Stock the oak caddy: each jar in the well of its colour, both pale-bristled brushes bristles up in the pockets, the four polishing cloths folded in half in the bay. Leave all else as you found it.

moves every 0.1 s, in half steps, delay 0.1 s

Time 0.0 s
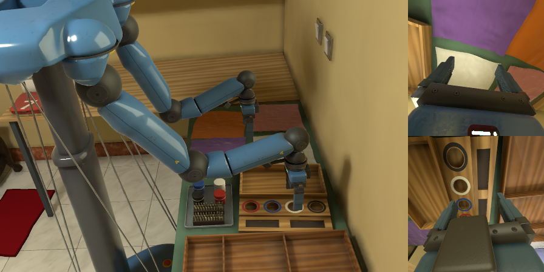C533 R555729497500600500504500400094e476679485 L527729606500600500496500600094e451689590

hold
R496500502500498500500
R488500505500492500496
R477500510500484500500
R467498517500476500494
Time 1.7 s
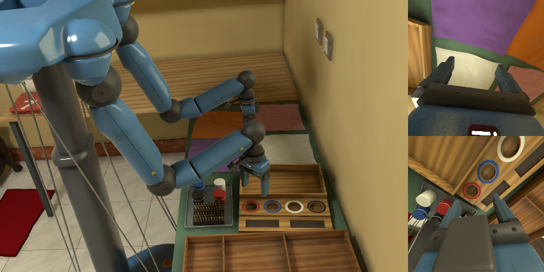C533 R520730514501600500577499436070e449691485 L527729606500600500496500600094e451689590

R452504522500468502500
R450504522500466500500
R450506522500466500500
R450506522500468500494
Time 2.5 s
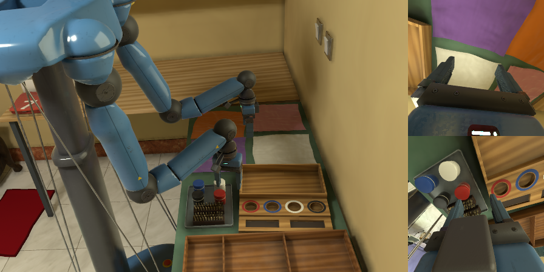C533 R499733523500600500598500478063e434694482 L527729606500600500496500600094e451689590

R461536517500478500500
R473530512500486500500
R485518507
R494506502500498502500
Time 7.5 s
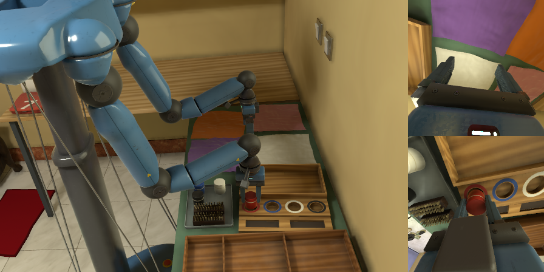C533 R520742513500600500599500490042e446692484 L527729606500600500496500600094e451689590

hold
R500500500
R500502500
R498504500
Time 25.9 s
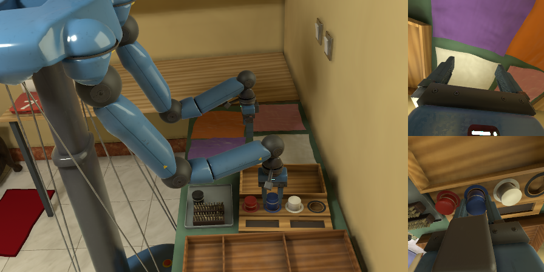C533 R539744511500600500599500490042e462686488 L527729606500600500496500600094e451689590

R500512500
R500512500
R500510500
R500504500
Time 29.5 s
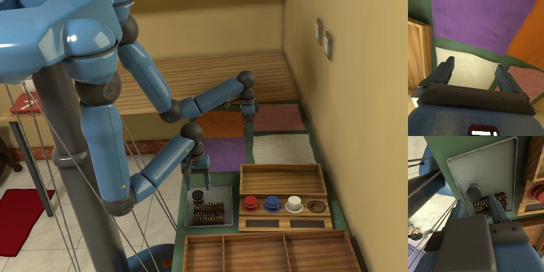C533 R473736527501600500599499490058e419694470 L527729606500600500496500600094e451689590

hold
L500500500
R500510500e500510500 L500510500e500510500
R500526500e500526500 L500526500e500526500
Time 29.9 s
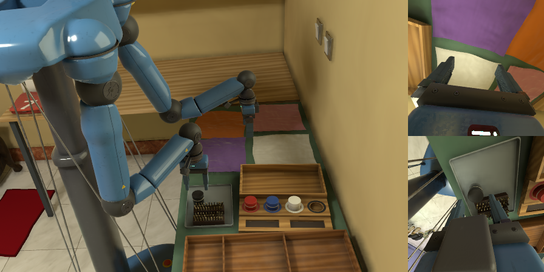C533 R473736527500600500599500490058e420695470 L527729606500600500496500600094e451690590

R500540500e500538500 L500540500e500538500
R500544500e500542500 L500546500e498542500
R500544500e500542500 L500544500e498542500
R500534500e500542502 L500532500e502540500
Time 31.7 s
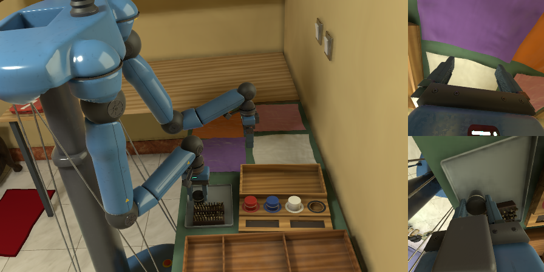C533 R473748527500600500599500490043e420707470 L527742606500600500496500600094e451702590

hold
R500500500500500500495
hold
hold
R500488500
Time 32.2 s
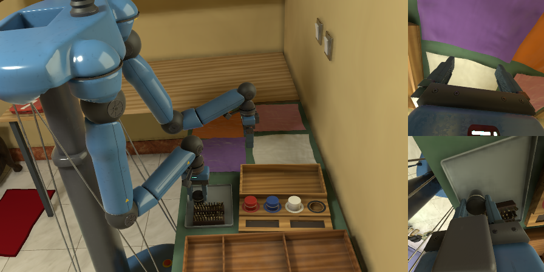C533 R473748527500600500599500490042e420707470 L527742606500600500496500600094e451702590

R502472500
R516454499501500492500
R532444497501500484500
R558446493500500480500
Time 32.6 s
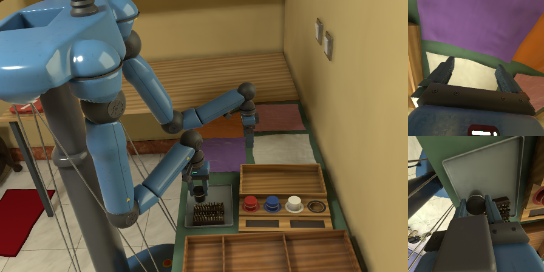C533 R477740527506600501599494490042e421707472 L527742606500600500496500600094e451702590

R581456489500500480500
R589468485499500486500
R587476483499500492500
R585484483
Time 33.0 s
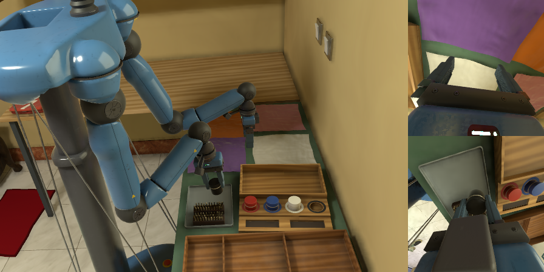C533 R495732524516599501598484490042e428707479 L527742606500600500496500600094e451702590

R585492481
R585496481500500502500
R583500481498500504500
R585500483498500504500
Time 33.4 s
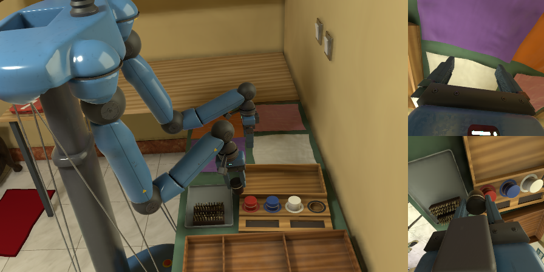C533 R514731519514599501598486490042e441706485 L527742606500600500496500600094e451702590

R585500483500500504500
R583500483500500504500
R583498481
R583498481500500504500
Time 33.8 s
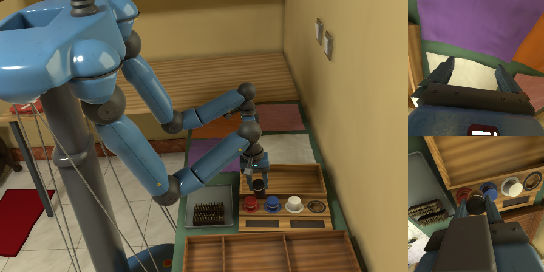C533 R533731516511599501599489490042e456701488 L527742606500600500496500600094e451702590

R585500483500500506500
R587500483499500506500
R589500483499500506500
R587500483500500506500
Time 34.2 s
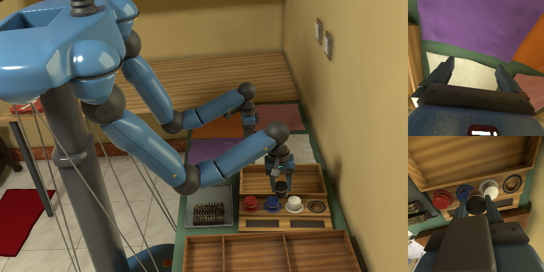C533 R552732512505600500599495490042e474692490 L527742606500600500496500600094e451702590

R585502485500500506500
R583504485498500504500
R575506488498500504500
R561522491
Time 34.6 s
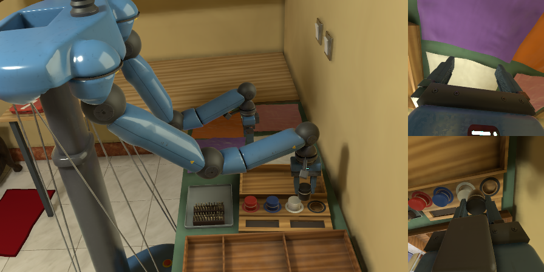C533 R570733508500600500600500490042e491677491 L527742606500600500496500600094e451702590

R550538496500500500500
R530540498
R510532499
R500522502
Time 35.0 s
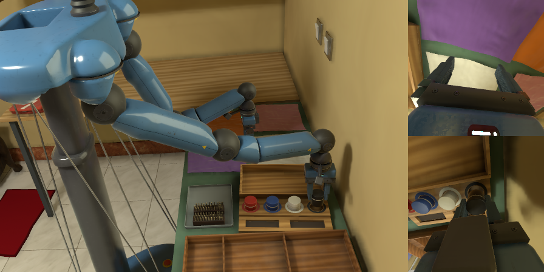C533 R577741507500600500600500490042e500666492 L527742606500600500496500600094e451702590

hold
hold
R498500500
hold
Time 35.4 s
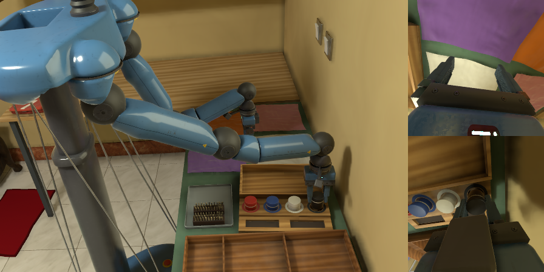C533 R577742508500600500600500490042e500666492 L527742606500600500496500600094e451702590

R498500500
R498500500
R498502500
R500504500
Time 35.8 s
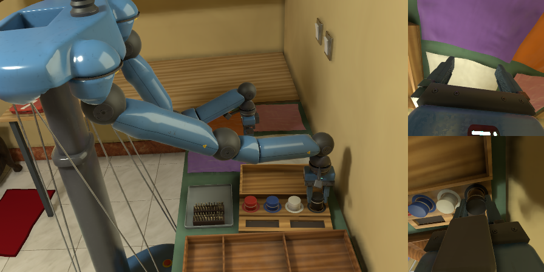C533 R577743508500600500600500490042e500666492 L527742606500600500496500600094e451702590

R500506500
R500510500
R500512500
R500512500
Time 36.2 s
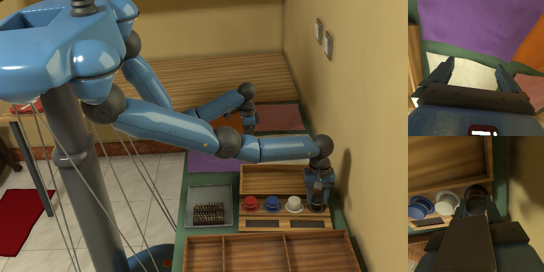C533 R577745508500600500600500490042e501664492 L527742606500600500496500600094e451702590

R500510500
R500510500
R498508500
hold
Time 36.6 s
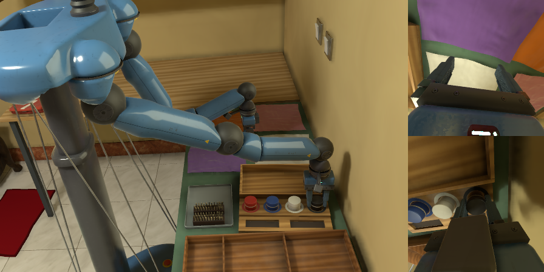C533 R577747508500600500600500490042e503661492 L527742606500600500496500600094e451702590

hold
R500498500500500500516
hold
hold
hold
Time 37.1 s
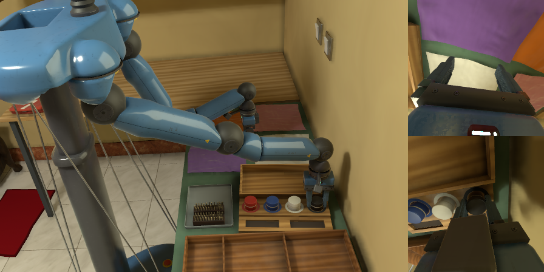C533 R577747508500600500600500490042e503661492 L527742606500600500496500600094e451702590

hold
hold
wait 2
R500486500
R498470500500502500500
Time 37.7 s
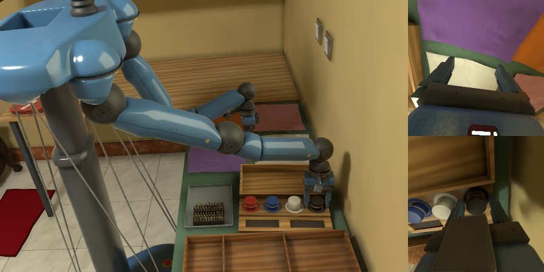C533 R577747508500600500600500490058e502663492 L527742606500600500496500600094e451702590

R486462499500506500500
R474458498500512500500
R453468496500520500500
R433484493500526502497
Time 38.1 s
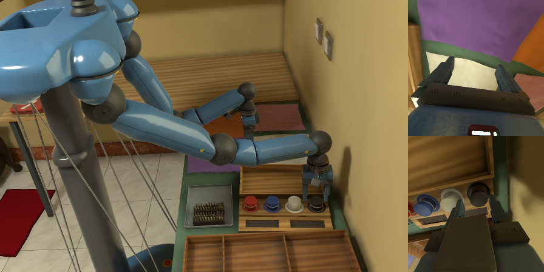C533 R573738507501600500599499483058e493676491 L527742606500600500496500600094e451702590

R421496492500530502500
R423500494500532500500
R427502494500534502500
R429504496500534502496
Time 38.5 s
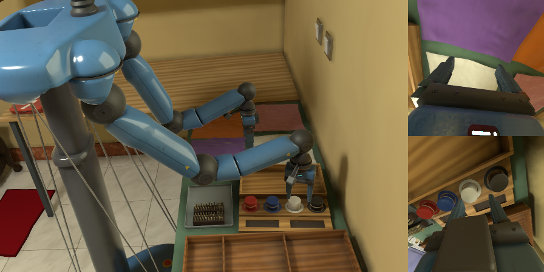C533 R557737506501600500592499461055e478690488 L527742606500600500496500600094e451702590

R431504496500532500500
R433504495500532500500
R435502495500532502500
R435504495500532502497
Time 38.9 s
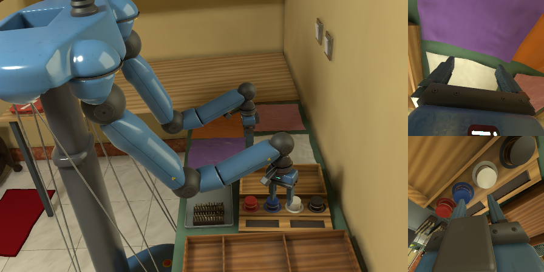C533 R542738505501600500580499440051e465698486 L527742606500600500496500600094e451702590

R435504495500532502500
R436504497500532502500
R438504497500532500500
R436504497500532500497
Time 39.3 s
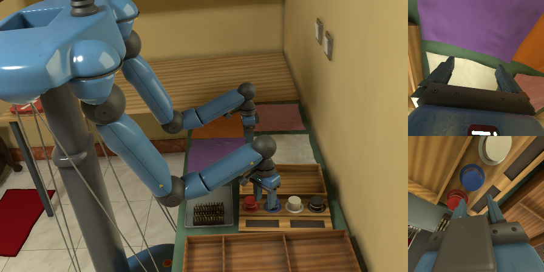C533 R528739504500600500562500422048e452703484 L527742606500600500496500600094e451702590

R436504497500532500500
R436504497500532502500
R438504497500532502500
R440506497500532500497
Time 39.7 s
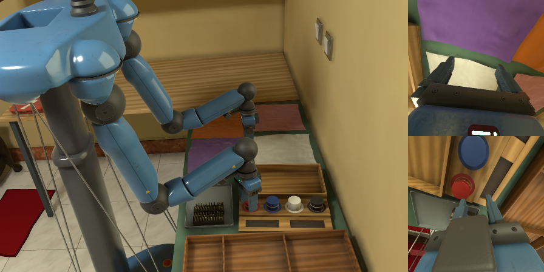C533 R514739503500600500541500409045e440706481 L527742606500600500496500600094e451702590

R440506497500532500500
R440504497500532500500
R438504497500532500500
R436504497500532502500
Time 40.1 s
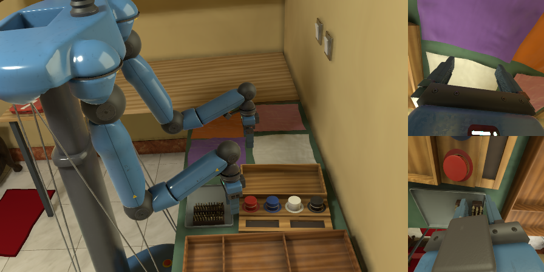C533 R500741503501600500518500402042e427708477 L527742606500600500496500600094e451702590

R434506497500528502500
R434510497500522500497
R446512496500514500497
R462512497500506500497
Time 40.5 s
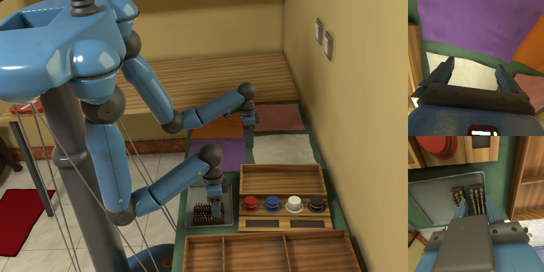C533 R486742502500600500498500400042e415707472 L527742606500600500496500600094e451702590

R480508500500502502497
hold
R500500500
hold
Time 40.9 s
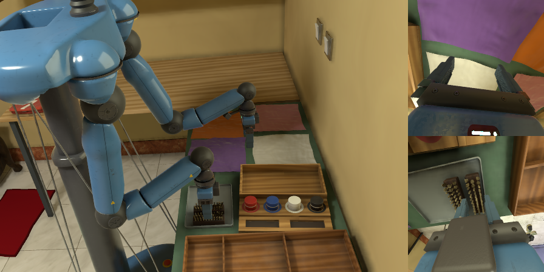C533 R483744502500600500496500400039e412706471 L527742606500600500496500600094e451702590

hold
hold
R500506500
R500516500
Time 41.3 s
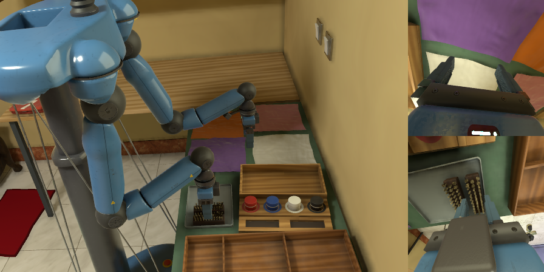C533 R482744502500600500497500400039e412706471 L527742606500600500496500600094e451702590

R500526500
R500532500
R500526500
R500516500
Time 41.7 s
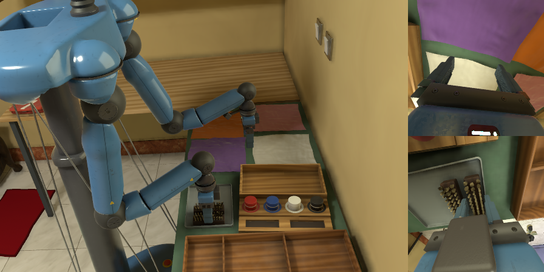C533 R482750502499600500497500400039e411706470 L527742606500600500496500600094e451702590

R500508500
hold
hold
R500500500500500498493
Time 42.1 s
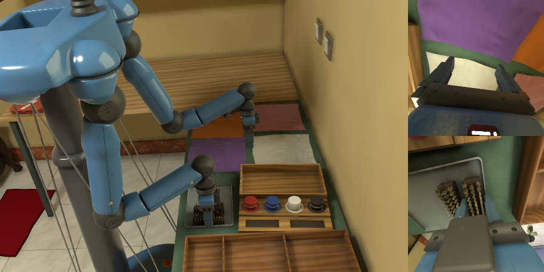C533 R483751502500600500497500400039e411706470 L527742606500600500496500600094e451702590

hold
hold
R498500500500500500493
R498500500500500500493
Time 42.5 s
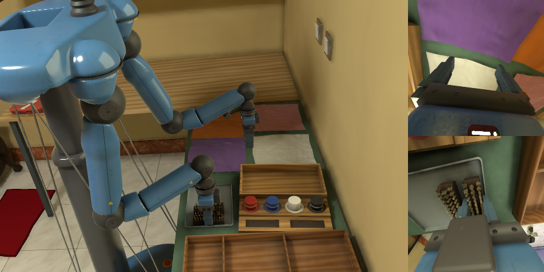C533 R482751502500600500497500400032e410706470 L527742606500600500496500600094e451702590

hold
R500500500500500500493
R500500500500500500504
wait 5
R500486500
R504470498
R521460492
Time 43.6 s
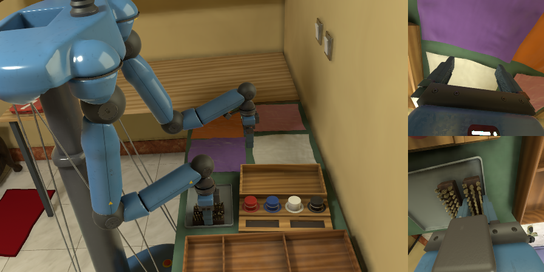C533 R482749502501600500497500400031e411706470 L527742606500600500496500600094e451702590

R541462487
R563474483500502502500
R579490481500504500500
R587498483500504500500
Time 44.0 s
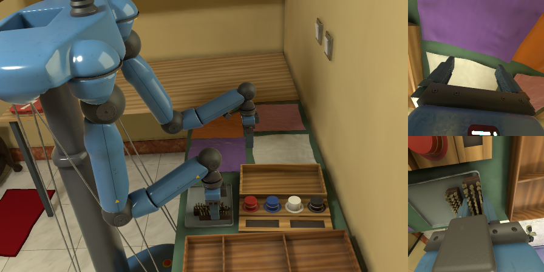C533 R493743499500600500496500400031e422707475 L527742606500600500496500600094e451702590

R587498485500506500500
R587498487500508498500
R587498489500506498500
R587498489
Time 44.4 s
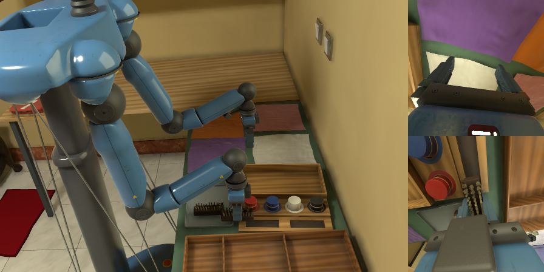C533 R512743495500600500491500400031e440706479 L527742606500600500496500600094e451702590

R587498489
R588500491
R588500493
R588500493
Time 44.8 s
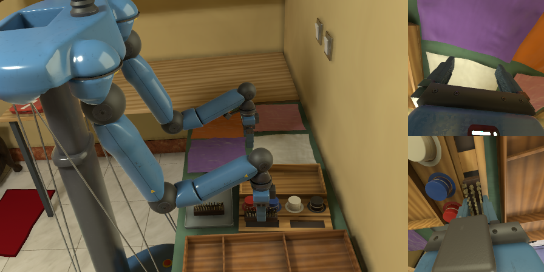C533 R534743493499600500490500400031e457701481 L527742606500600500496500600094e451702590

R588500493
R586500493
R584502493
R578506494
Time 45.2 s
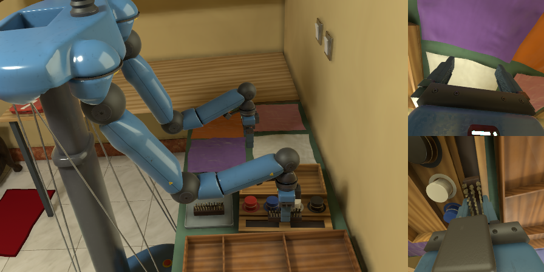C533 R551744492499600500490500400031e475693482 L527742606500600500496500600094e451702590

R570510492
R550514494
R530516498
R512510499
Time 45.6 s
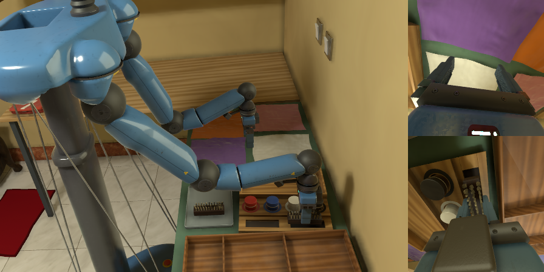C533 R564746490499600500490500400031e486684482 L527742606500600500496500600094e451702590

hold
hold
hold
R500500502
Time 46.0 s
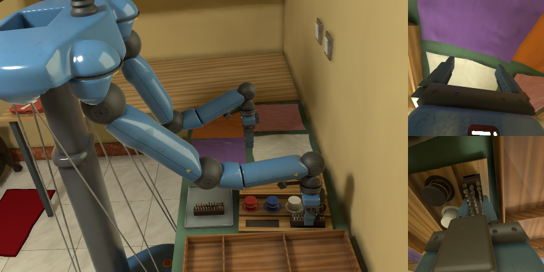C533 R565747490500600500490500400031e486684482 L527742606500600500496500600094e451702590

R500502502
R500504502
R498506500
R498506500
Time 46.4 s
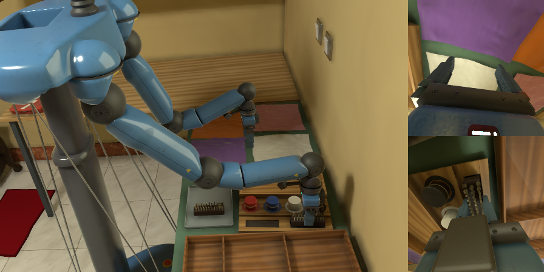C533 R565748490500600500490500400031e486684482 L527742606500600500496500600094e451702590

R500508500
R500508500
R500508500
hold
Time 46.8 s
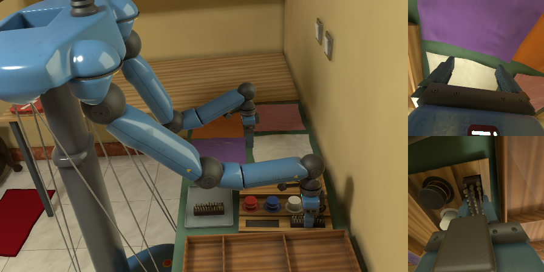C533 R565750490500600500490500400031e486684482 L527742606500600500496500600094e451702590

hold
hold
R500500500500502500510
R500500500500502500507
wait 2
